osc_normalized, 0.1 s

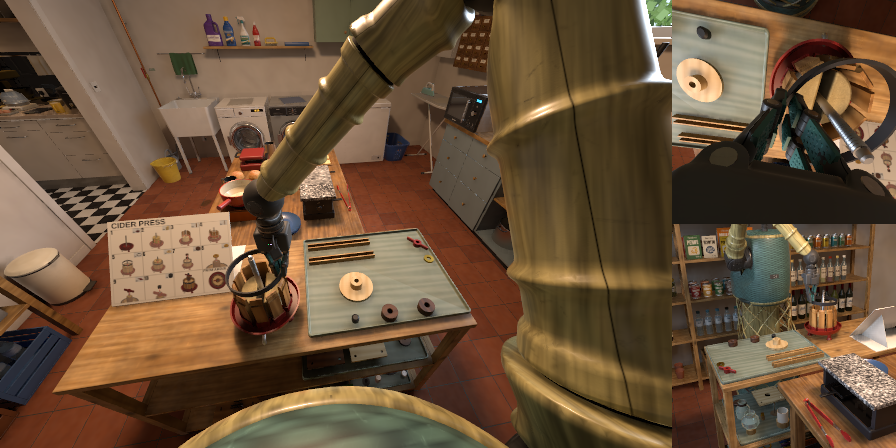R 564 85 235, 0 0 -100, 12 99 0, 7. Base. Head -8 40. Camera 134 -12 739, 76 -11 -64, -14 -99 0

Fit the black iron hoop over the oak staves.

[-0.006, 0.000, -0.006, 0.000, 0.000, 0.000, 0.99, 0.000, 0.000, 0.000, 0.000, 0.000]
